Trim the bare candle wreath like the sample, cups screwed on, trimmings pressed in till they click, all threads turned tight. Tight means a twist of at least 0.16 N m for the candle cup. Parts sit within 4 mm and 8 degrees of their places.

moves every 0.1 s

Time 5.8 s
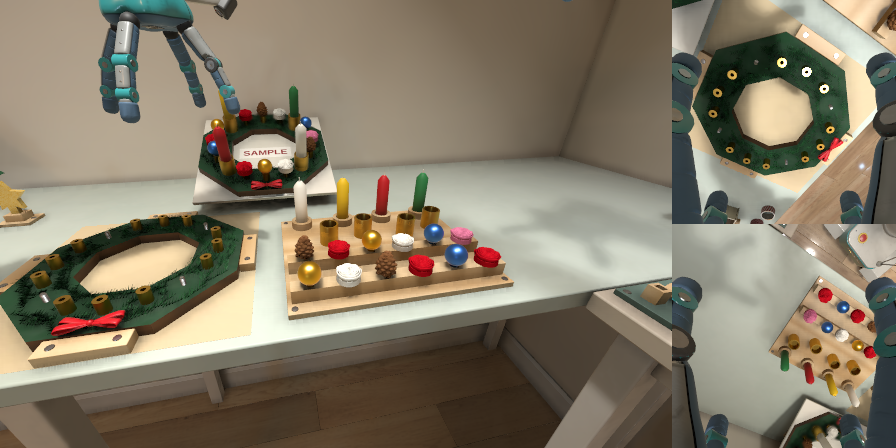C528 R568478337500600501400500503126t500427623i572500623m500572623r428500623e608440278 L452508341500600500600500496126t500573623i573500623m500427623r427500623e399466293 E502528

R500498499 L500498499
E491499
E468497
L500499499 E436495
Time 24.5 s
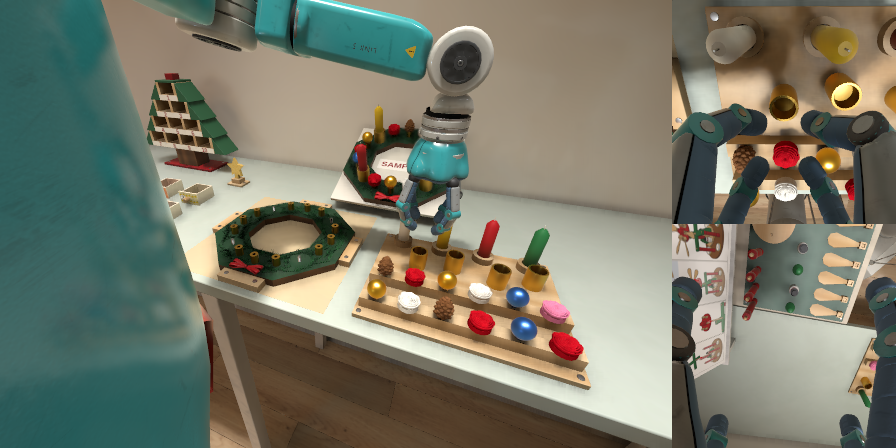C531 R630476233501600500445500584126t500427623i572500623m500572623r428500623e605443168 L538556344499600500593501538035t500524623i524500623m500476623r476500623e468486356 E557531

L499517500
L499511499
L499505499
hold
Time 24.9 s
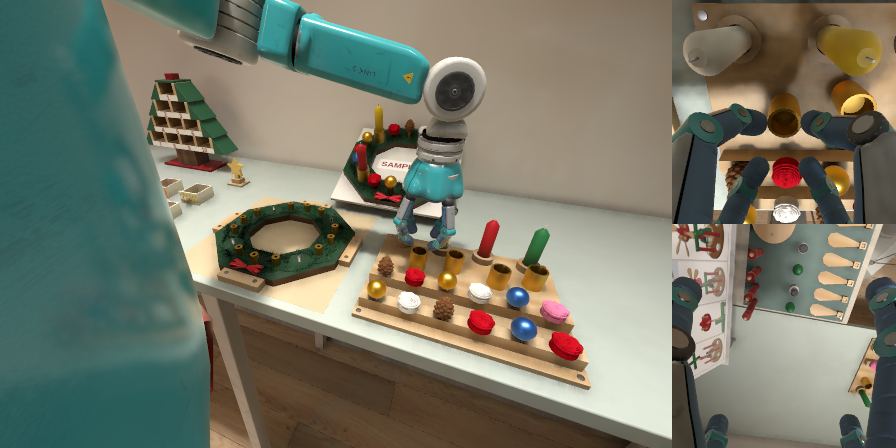C531 R629476233501600500445500584126t500427623i572500623m500572623r428500623e605443168 L538562344499600500593501538035t500524623i524500623m500476623r476500623e469490355 E557531

hold
hold
L500505500
L500511500
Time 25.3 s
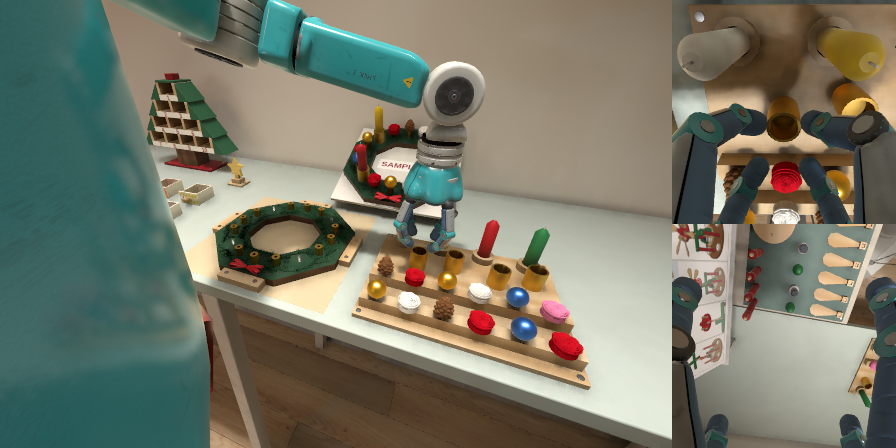C531 R629476233501600500445500584126t500427623i572500623m500572623r428500623e605443168 L538564344500600500593500538035t500524623i524500623m500476623r476500623e469490355 E557531

L500515499
L499515499
L499511500
L499506500
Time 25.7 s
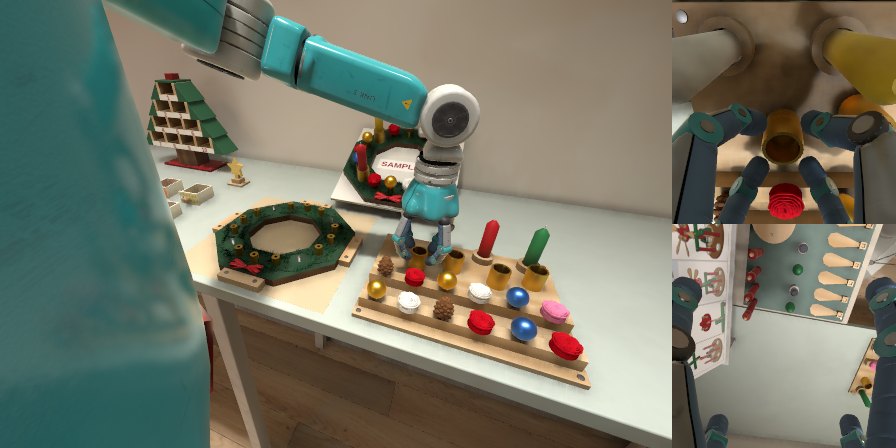C531 R629476233501600500445500584126t500427623i572500623m500572623r428500623e605443168 L538570344500600500593500538035t500524623i524500623m500476623r476500623e470494354 E557531

hold
hold
hold
L500498499500499500500t500495500i496500500m500504500r504500500
L500499499500498500500
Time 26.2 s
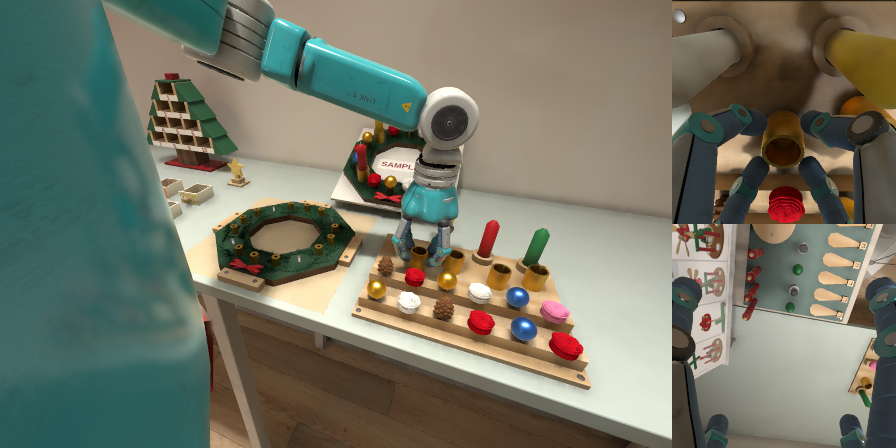C531 R629476233501600500445500584126t500427623i572500623m500572623r428500623e605443168 L538571344499600500592501538033t500523623i524500623m500476623r476500623e470494354 E557531

L499499500500497499500t500495500i496500500m500504500r504500500
L499499500500497499500t500495500i496500500m500504500r504500500
L499498499500497500500t500495500i496500500m500504500r504500500
L499498499t500500499i501500500m500499500r504500500
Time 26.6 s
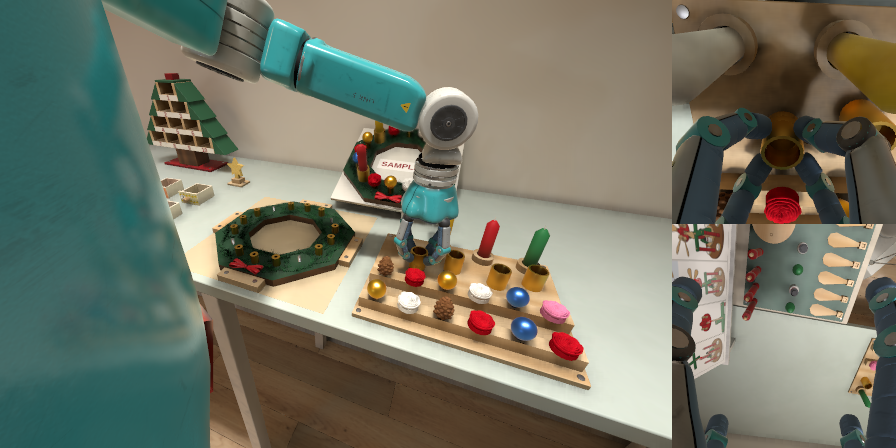C531 R629476233501600500445500584126t500427623i572500623m500572623r428500623e605443168 L538571344500600500591500542025t500518624i520500623m500480623r481500623e470494354 E557531

L499493499500499500500t500497499i497500499m500504499r502500499
L499488500500498500500t500492496i490500495m500511495r509500496
L495481501500492500500t500488495i483500492m500517492r514500493
L488476502501484500500t500490496i487500495m500514494r511500495
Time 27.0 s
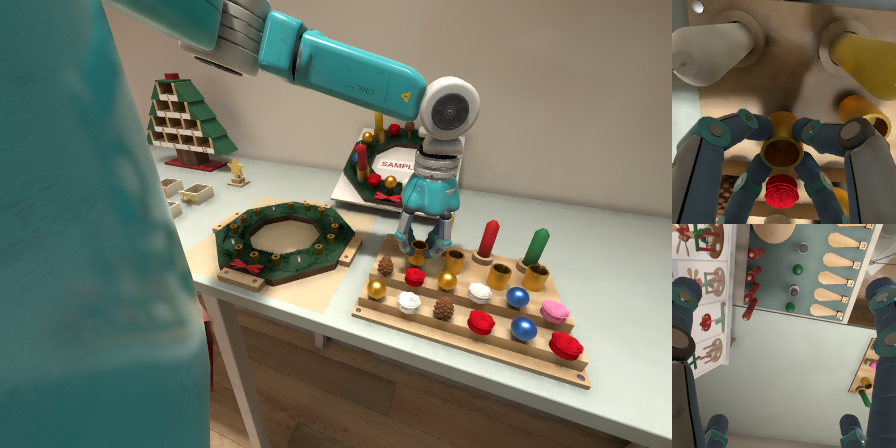C531 R630476233501600500445500584126t500427623i572500623m500572623r428500623e605443167 L537566344500600500588500548023t500517623i519500622m500481623r482500623e468492355 E557531

L476477504501474500500i488500495r511500495
L463480506500467500500
L453484508500465500500t500490495i487500494m500514494r512500494
L447487509500464500500e450474502
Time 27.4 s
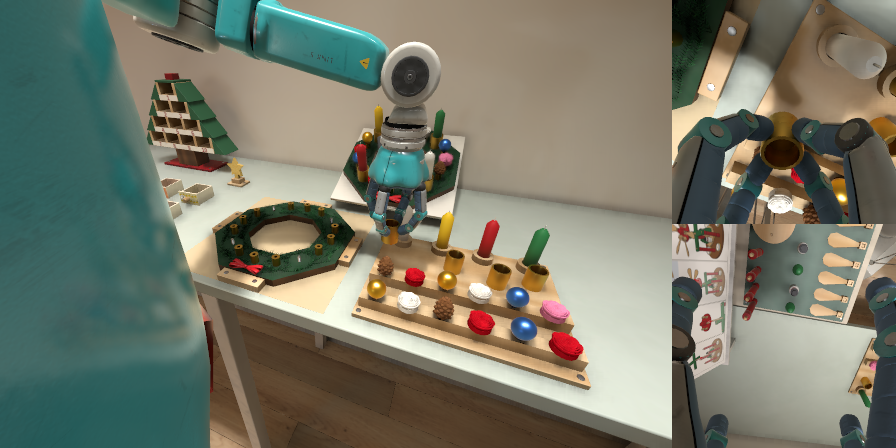C531 R629476233500600500445500584126t500427623i572500623m500572623r428500623e605443167 L523558347500600500558500581023t500517623i519500623m500481623r483500622e453485357 E557531

L444490509500464500500i486500494m500515493
L444492509500464500500r513500494
L444494510500464500500t500490495i486500493
L444495509500464500500i485500493m500516493
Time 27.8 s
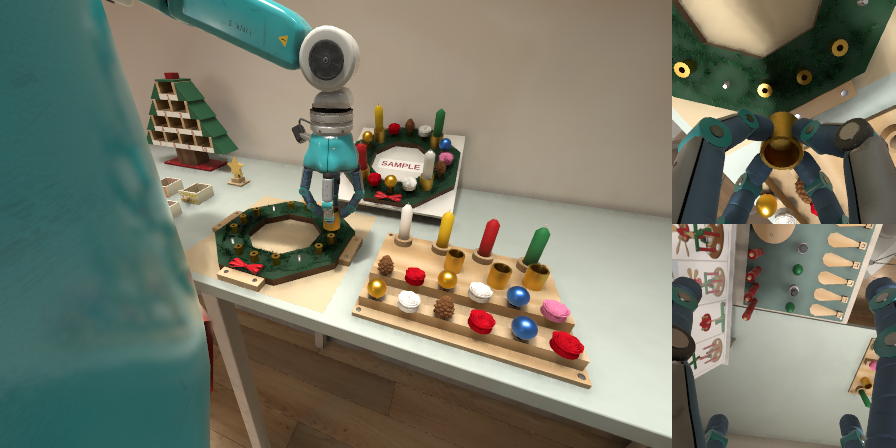C531 R629476233500600500445500584126t500427623i572500623m500572623r428500623e605442168 L498554352500600500507500600022t500516623i519500623m500481623r483500622e432471355 E557531

L443496509500464500500m500516492r514500493
L443497510500464500500t500489494
L445498510500464500500i484500492m500517492
L447498509500464501500
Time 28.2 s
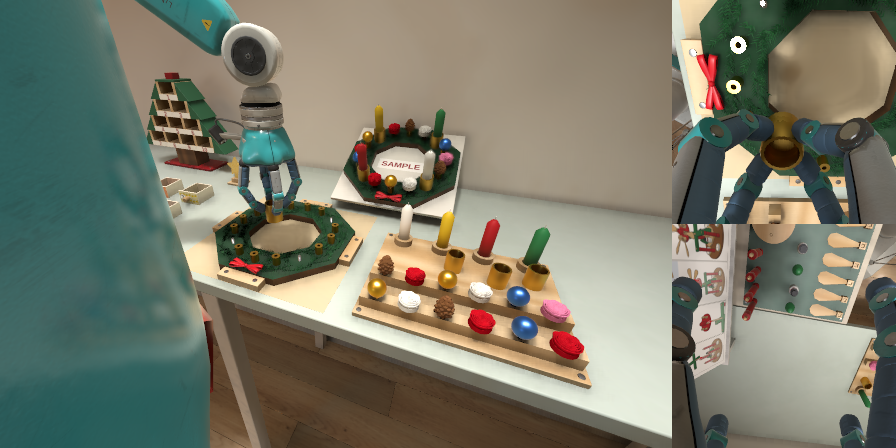C531 R629476233501600500445500584126t500427623i572500623m500572623r428500623e605442168 L474554357500600500453500588022t500516623i518500623m500481623r483500622e418455347 E557531

L454499508500464501500r515500493
L462500507501465500500t500488494i483500492m501518491r515500492
L472500505501471500500r516500492
L480499503500478500500
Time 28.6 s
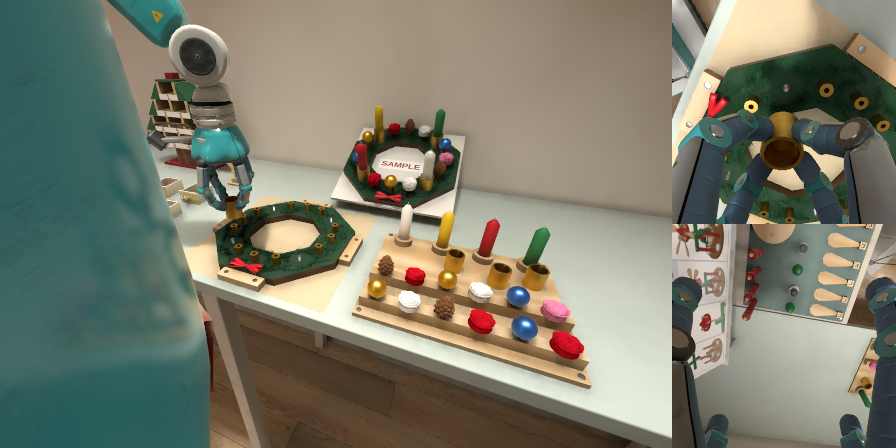C531 R629476233501600500445500584126t500427623i572500623m500572623r428500623e605442168 L457554360500600501416499554022t500516623i518500623m500481623r483500622e414445341 E557531

L489499501500487500500
hold
hold
hold
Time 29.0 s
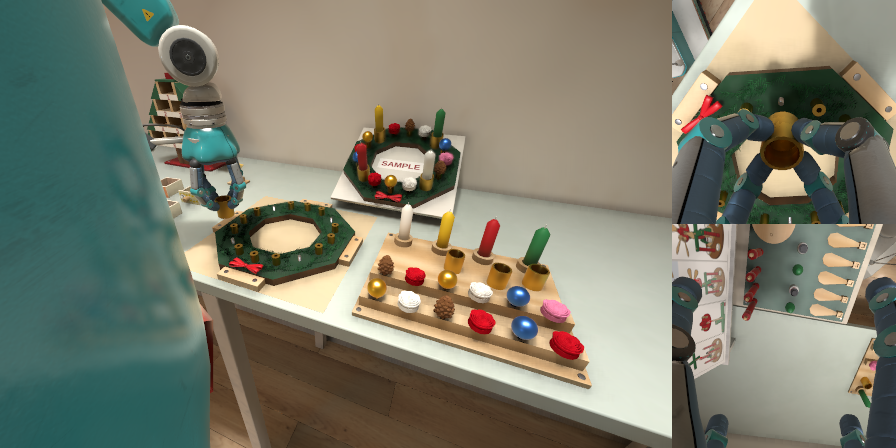C531 R629476233501600500445500584126t500427623i572500623m500572623r428500623e605442168 L454554360499600500410499544022t500516623i518500623m500481623r483500622e414444340 E557531

hold
L500499500
hold
L500499500
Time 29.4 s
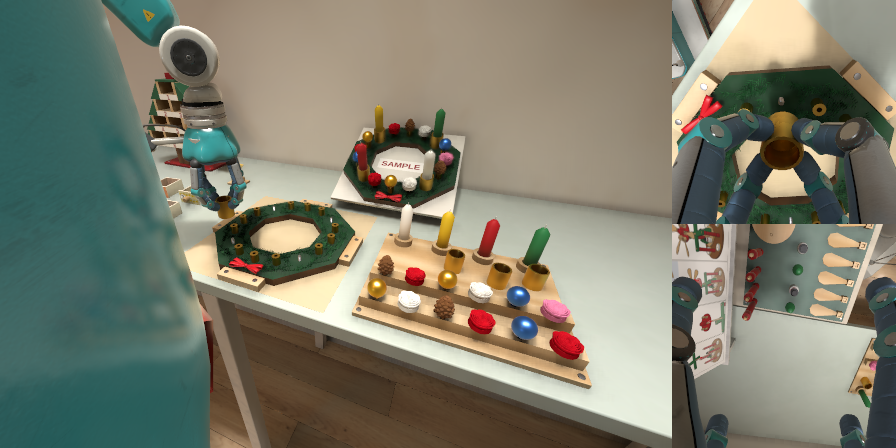C531 R629476233501600500445500584126t500427623i572500623m500572623r428500623e605442168 L454554360499600500410499544022t500516623i518500623m500481623r483500622e414444340 E557531

hold
hold
L500506499
L500514498
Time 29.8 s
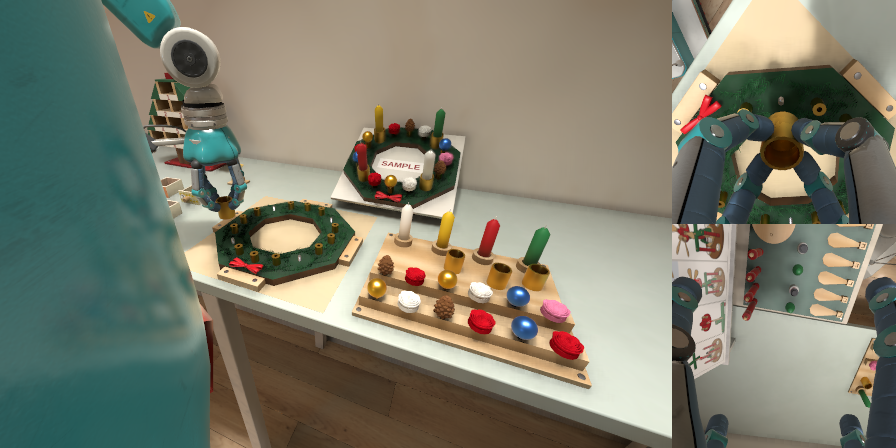C531 R629476233501600500445500584126t500427623i572500623m500572623r428500623e605442168 L455555361499600501410499544022t500516623i518500623m500481623r483500622e414445341 E557531

L500520498
L500522499
L500520499
L499516500
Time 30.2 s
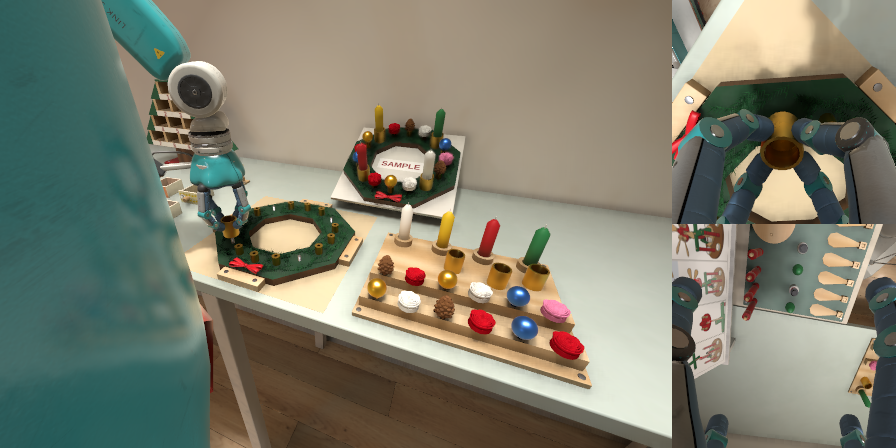C531 R629476233501600500445500584126t500427623i572500623m500572623r428500623e605442168 L455565360499600500410499544022t500516623i518500623m500481623r483500622e415453344 E557531

L499510500
L500505500
L500501499
hold
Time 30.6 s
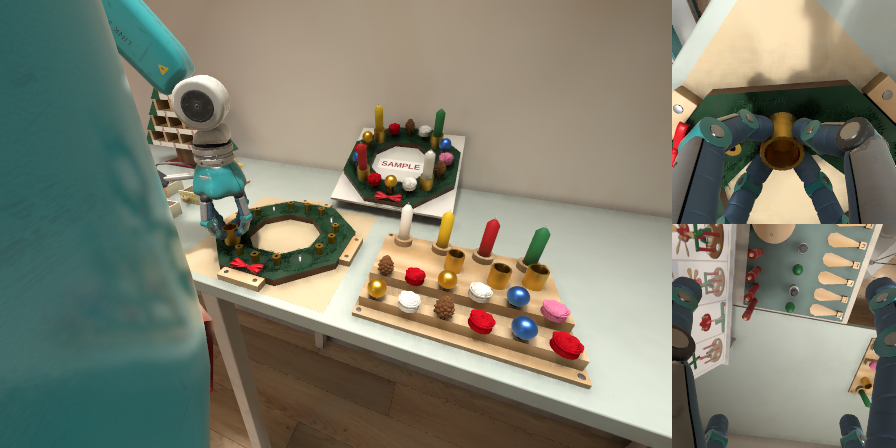C531 R628477233501600500445500583126t500427623i572500623m500572623r428500623e604443167 L453569359499600500410499544022t500517623i518500623m500481622r483500622e413456344 E557531

hold
L500499499500508500500
L500499499500519500500
L500499499499534500500
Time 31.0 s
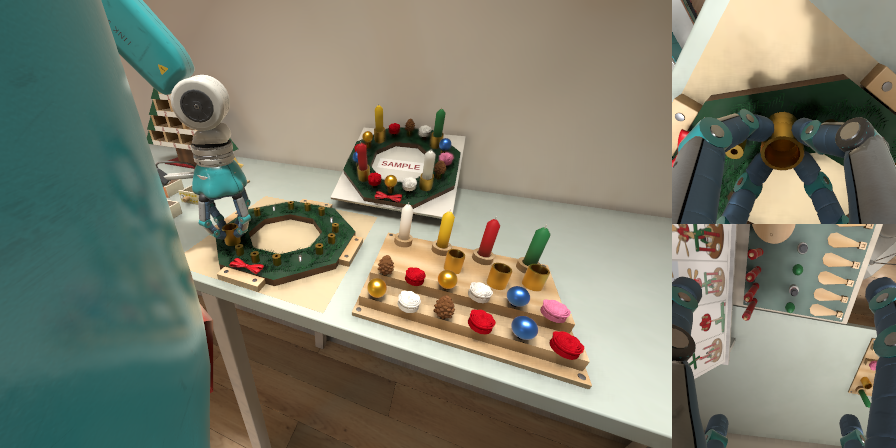C531 R628477233501600500445500583126t500427623i572500623m500572623r428500623e604443167 L453569359500600501417499556022t500517623i518500623m500481622r483500622e413456344 E557531

L500499500499546500500i483499491m501518491r516499492
L499499500500551500500i483499491m501518491r516499492
L499499499500552500500i483499491m501518491r516499492
L499499500500553500500i483499491m501518491r516499492
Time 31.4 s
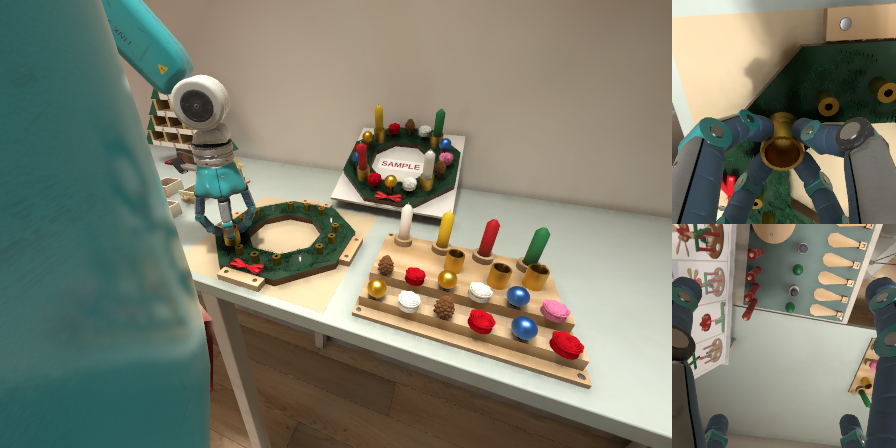C531 R630476233501600500445500584126t500427623i572500623m500572623r428500623e605442168 L455568360500600500476500597022t500517623i518500622m500481623r483500622e415456345 E557531

L499499500500553500500i483499491m501518491r516499492
L499499500500553501500i483499491m501518491r516499492
L499499499500553501500i483499491m501518491r516499492
L499499499499553500500i483499491m501518491r516499492
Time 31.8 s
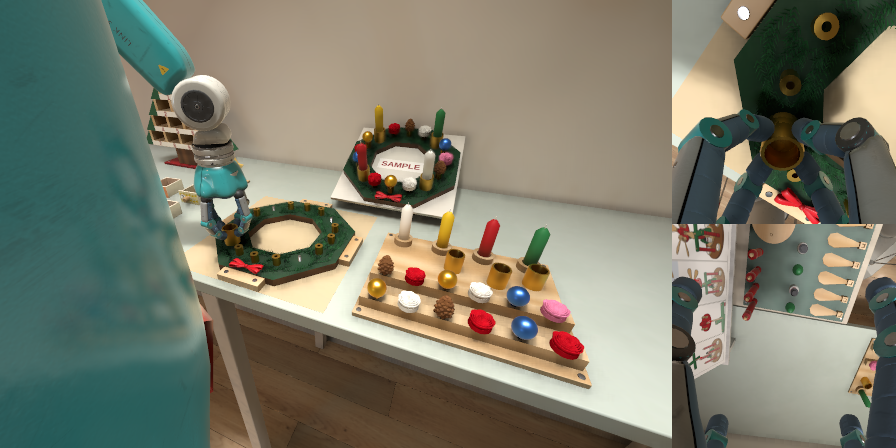C531 R630476233501600500445500584126t500427623i572500623m500572623r428500623e605442168 L455568360500600501553500585022t500517623i518500622m500481622r483500622e415456345 E557531

L499499500499553500500i483499491m501518491r516499492
L499499500500552500500i483499491m501518491r516499492
L499499500500553500500i483499491m501518491r516499492
L499499500500553500500i483499491m501518491r516499492
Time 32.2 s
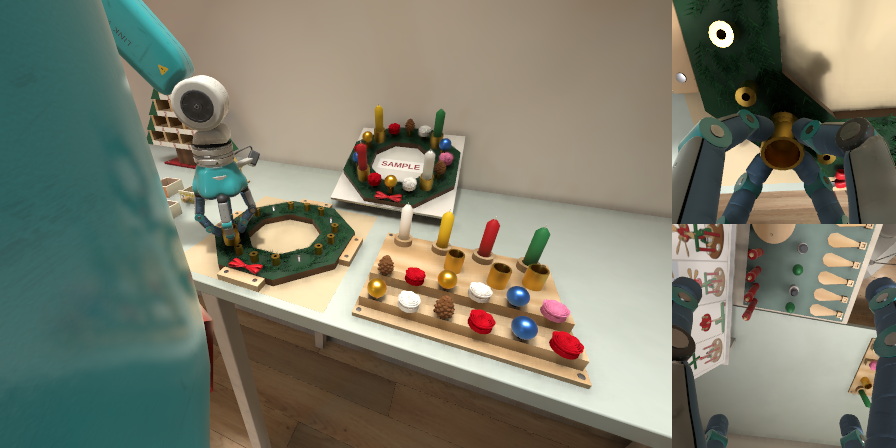C531 R629476233501600500445500584126t500427623i572500623m500572623r428500623e605442168 L455568360500600500595500532022t500517623i518500622m500481623r483500622e415456345 E557531

L499499500500552500500i483499491m502518491r516499492
L499499500500552500500i483499491m502518491r516499492
L500499500499553500500i483499491m502518491r516499492
L500499500499553501500i483499491m502518491r516499492
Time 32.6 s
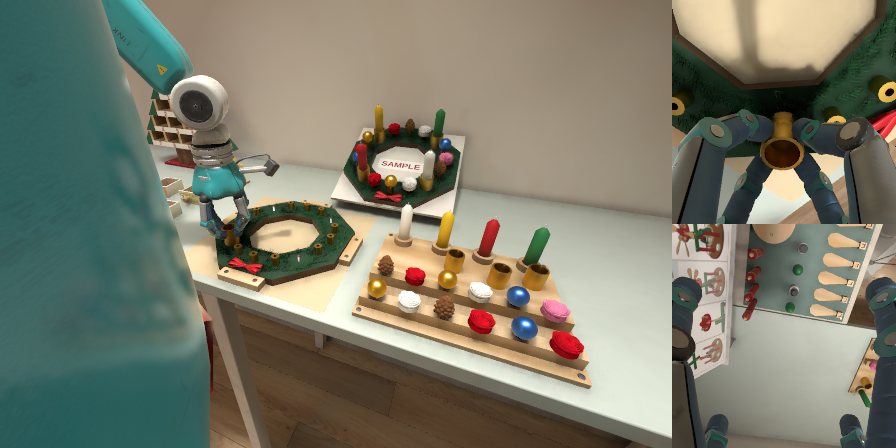C531 R629476233501600500445500584126t500427623i572500623m500572623r428500623e605442168 L455568360500600500584500446022t500517623i518500622m500481623r483500622e415456345 E557531

L500499500500553500500i483499491m502518491r516499492
L500499500500553500500i483499491m502518491r516499492
L500499500500553500500i483499492m502518491r516499492
L500499499499552500500i483499492m502518491r516499492
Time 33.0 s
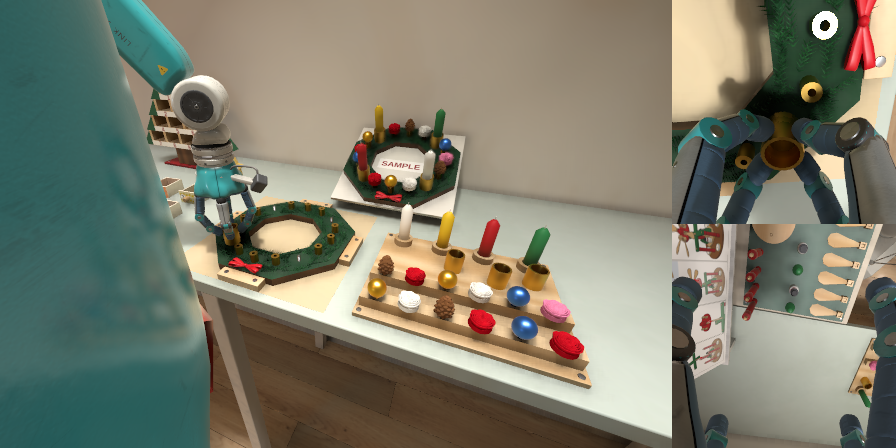C531 R629476233501600500445500584126t500427623i572500623m500572623r428500623e605442168 L455568360500600500520500402022t500517623i518500622m500481623r483500622e415456345 E557531

L500499499499553500500i483499492m502518491r516499492
L500499500500553500500i483499491m502518491r516499492
L500499500500553500500i483499491m502518491r516499492
L500499500500553501500i483499491m502518491r516499492
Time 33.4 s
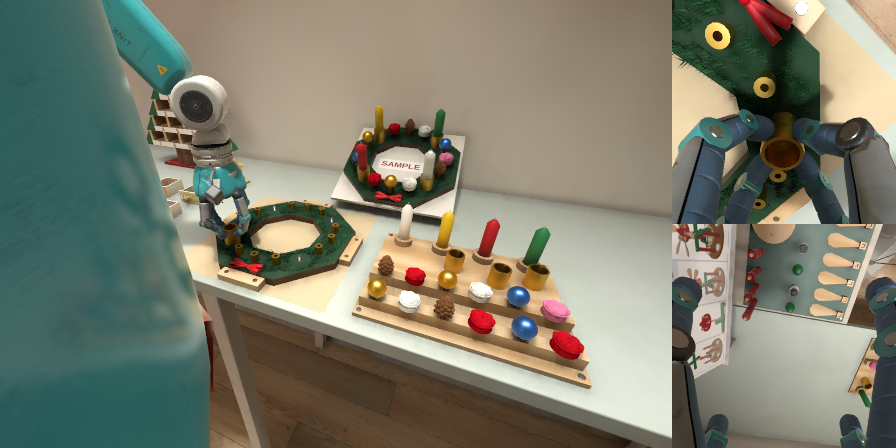C531 R628477233501600500445500583126t500427623i572500623m500572623r428500623e604443167 L453569359500600500453500412022t500517623i518500622m500481623r483500622e413456344 E557531

L500499500500549501500i483499491m502518491r516499492
L500499499499530500500i483499491m502518491r516499492
L500499499499511500500i483499492m502518491r516499492
L500499500500502500500i483499492m502518491r516499492
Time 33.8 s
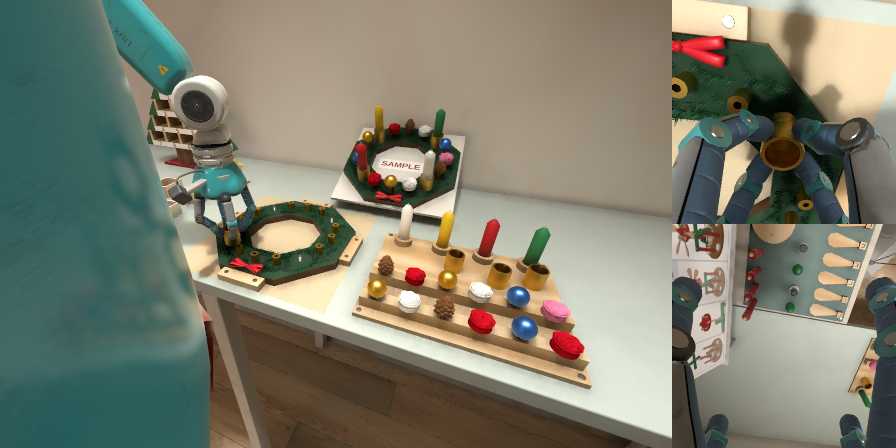C531 R628477233501600500445500583126t500427623i572500623m500572623r428500623e604443167 L453569359500600500413500451022t500517623i518500622m500481622r483500622e413457344 E557531

Li483499491m502518491
Lt500491496i487499494m501513494r512499494
L500499500500499500500t500497498i495500498m500505498r504500498
L500499500500496500500t500501500i501500500m500499500r499500500
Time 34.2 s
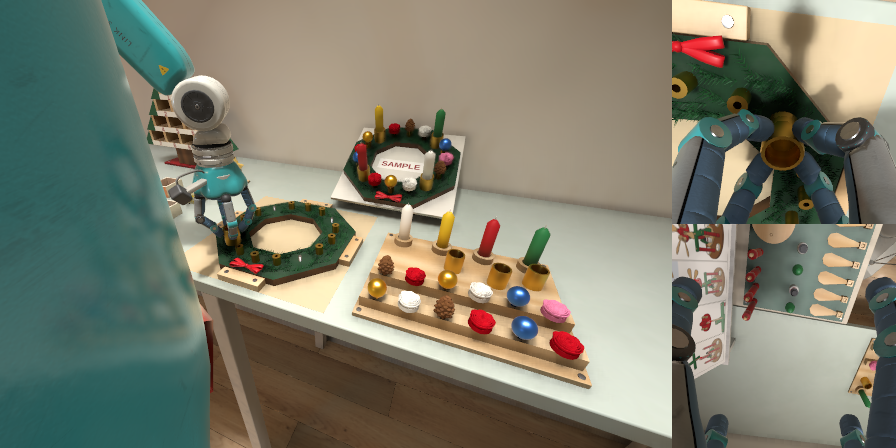C531 R628477233501600500445500583126t500427623i572500623m500572623r428500623e604443167 L453569359500600500413500451023t500517623i519500623m500481623r482500622e413457344 E557531

L500499500500488500500t500502500i502500500m500498500r498500500
L500499499500478500500t500503500i503500500m500497500r497500500
L499499499501465500500t500503500i503500500m500496500r497500500
L499499499501453500500i502500500m500498500
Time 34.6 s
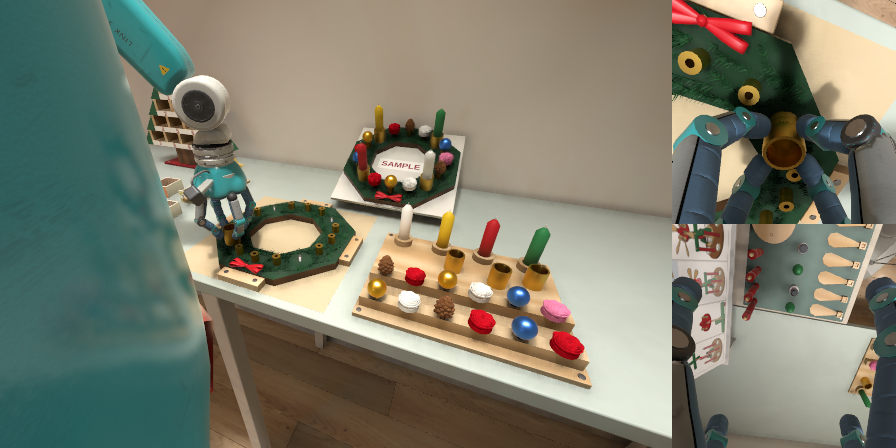C531 R628477233501600500445500583126t500427623i572500623m500572623r428500623e604443167 L453569359500600500433500425029t500521623i522500623m500478623r479500623e413457344 E557531

L499499500500448500500t500502500
L499499500500447500500t500502500i501500500r499500500
L500499500501447500500m500499500r499500500
L500499500501447499500r499500500
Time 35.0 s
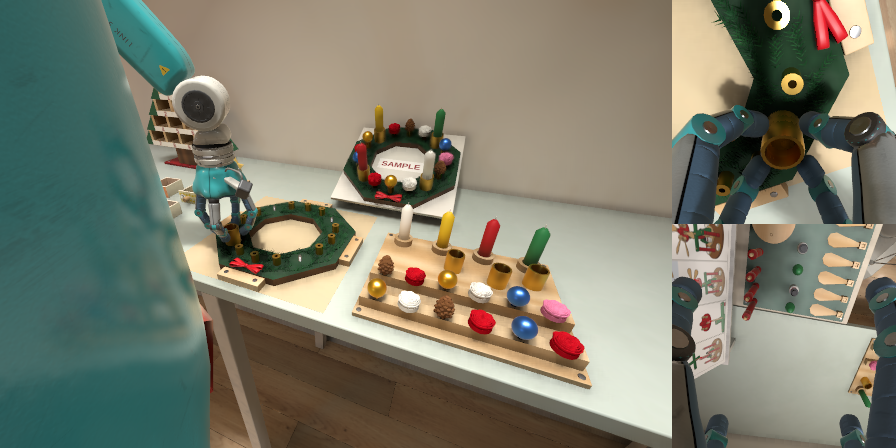C531 R628477233501600500445500583126t500427623i572500623m500572623r428500623e604443167 L453569359499600500507500400033t500523623i523500623m500477623r478500623e413457344 E557531

L499499499501447499500
L499499500500447500500
L499499500500447500500
L499499500501447500500
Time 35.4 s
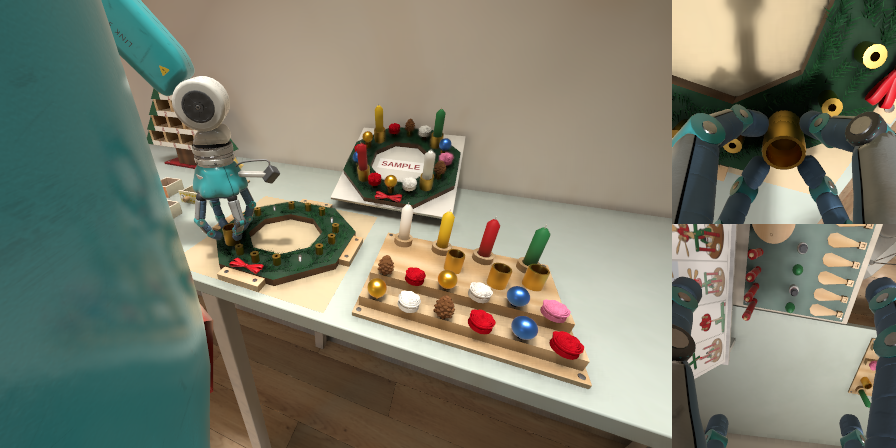C531 R629476233501600500445500584126t500427623i572500623m500572623r428500623e605442168 L455569360500600500576500435034t500524623i523500623m500476623r477500623e415456345 E557531

L500498499501446500500
L500498499501446500500
L499499500500447500500
L499499500500447499500
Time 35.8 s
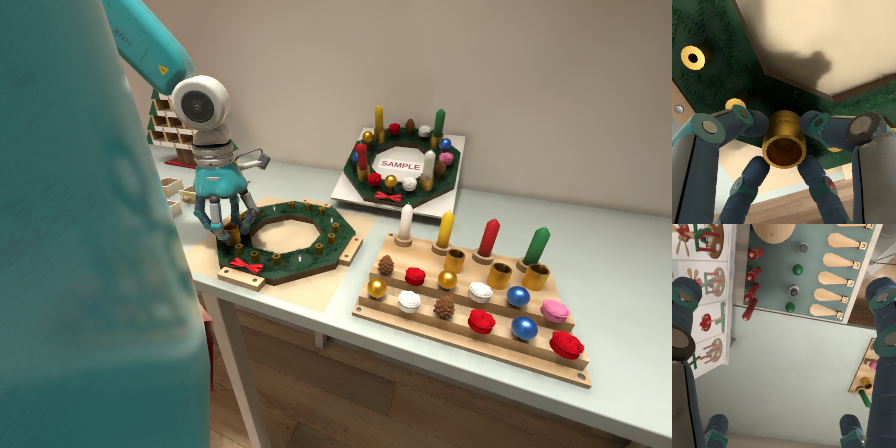C531 R629476233501600500445500584126t500427623i572500623m500572623r428500623e605442168 L455568360500600500600500510034t500524623i523500623m500476623r477500623e415456345 E557531

L500499499501447499500
L500499499501447500500
L500499500500447500500
L499499500500447500500
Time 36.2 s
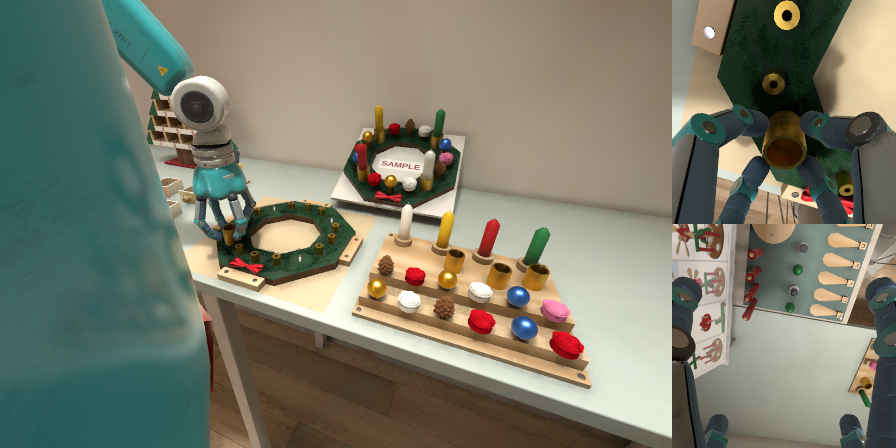C531 R629476233501600500445500584126t500427623i572500623m500572623r428500623e605442168 L455568360500600500562500578034t500524623i523500623m500476623r477500623e415456345 E557531

L499499500501447500500
L499499499501447500500
L500499499500447500500
L500498500500446500500
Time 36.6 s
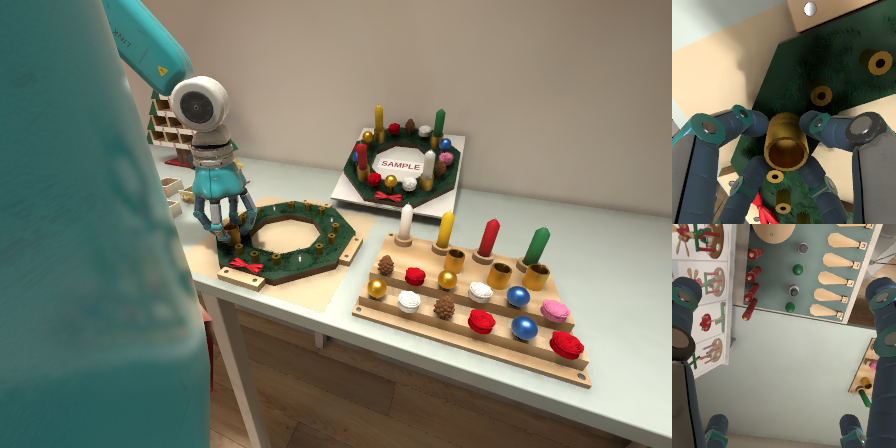C531 R629476233501600500445500584126t500427623i572500623m500572623r428500623e605442168 L455569360500600500487500599034t500524623i523500623m500476623r477500623e415456345 E557531

L500498500501446500500
L499499500501447500500
L499499500501447499500
L499499500500451499500
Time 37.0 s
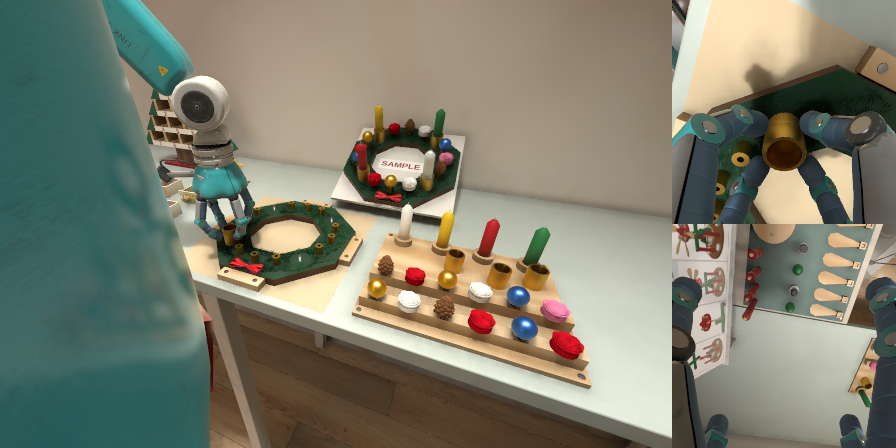C531 R629476233501600500445500584126t500427623i572500623m500572623r428500623e605442168 L455568360500600500420500559034t500524623i523500623m500476623r477500623e415456345 E557531

L500499499500469500500
hold
hold
L499498500500500500500
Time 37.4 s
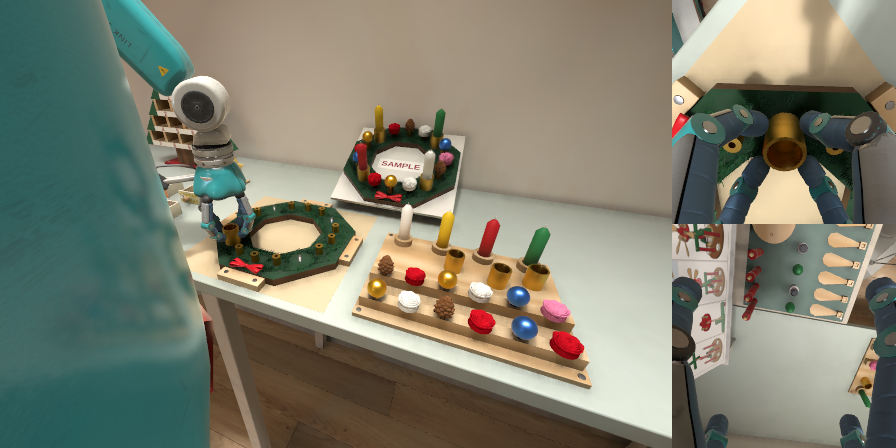C531 R629476233501600500445500584126t500427623i572500623m500572623r428500623e605442168 L455569360500600500406500535034t500524623i523500623m500476623r477500623e415456345 E557531

hold
Lt500495500i497500501m500503501r503500501
L500499500500501500500i496500501m500504501r504500501
L500499500500503500500t500494500i495500500m500505500r505500500
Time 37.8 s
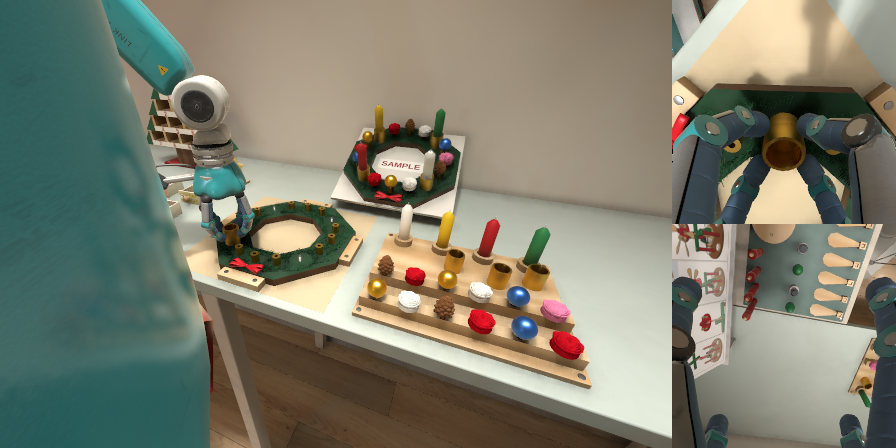C531 R629476233501600500445500584126t500427623i572500623m500572623r428500623e605442168 L455568360499600500407499536029t500520623i521500624m500478624r479500624e415456345 E557531

L500499500500506500500t500494500i494500500m500506500r506500500
L499499499500510500500t500499500i494500500m500506500r506500500
L500499499500514500500t500497498i496500498m500504498r505500498
L500500499500520500500t500492496i489500494m500511494r511500494
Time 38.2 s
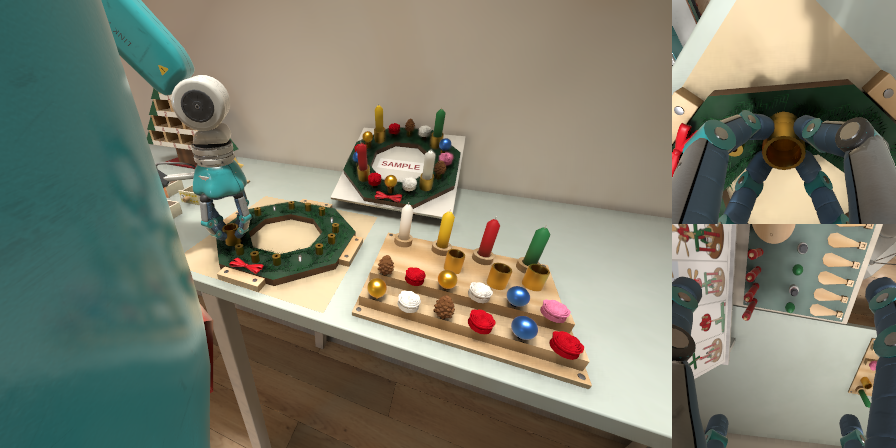C531 R629476233501600500445500584126t500427623i572500623m500572623r428500623e605442168 L455568360499600500411499546024t500518624i518500624m500481625r481500625e415456345 E557531

L499500500500533500500t500487493i483500490m500517490r518500489
L499499500499545500500t500486493i482500490m500518490r519500489
L499499499499551500500
L500498499500552500500r518500491
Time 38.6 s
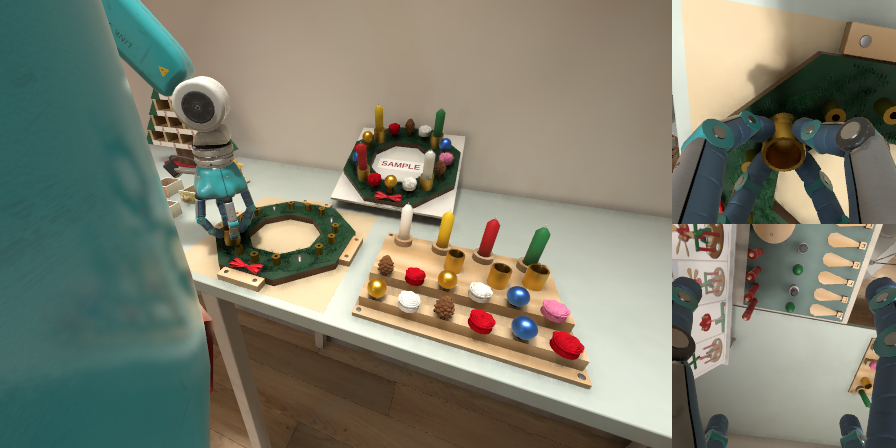C531 R629476233501600500445500584126t500427623i572500623m500572623r428500623e605442168 L455569360500600500448500586022t500517623i517500623m500482623r482500623e414457345 E557531

L500498499500552500500m500517491
L499498500499552500500
L499498500499552500500
L499498500500552500500
